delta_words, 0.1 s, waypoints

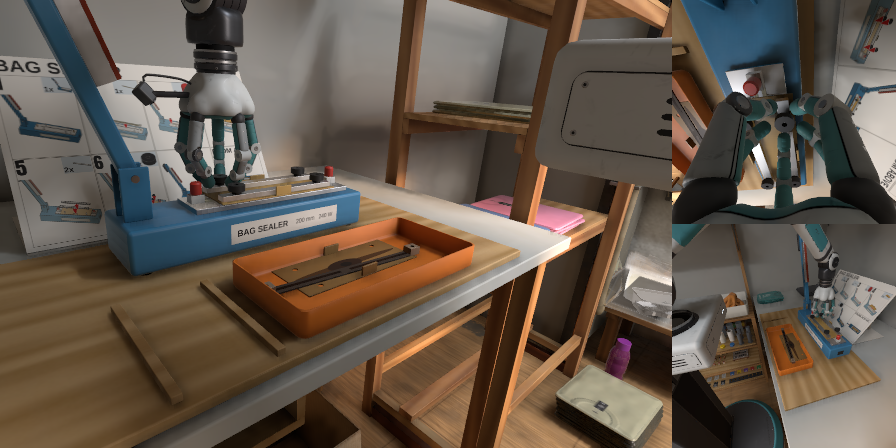R -171 152 625, 0 100 0, 35 0 94, 36, tips 0 -26 147, 24 -8 146, 15 21 146, -15 21 146, -24 -8 147. Base. Camera 264, 2 33 94, 100 -6 0

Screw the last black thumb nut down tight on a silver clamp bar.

R right 0 ccw 27 close 1t500500500i500500500m500500500r501499500l500500499 B500500500
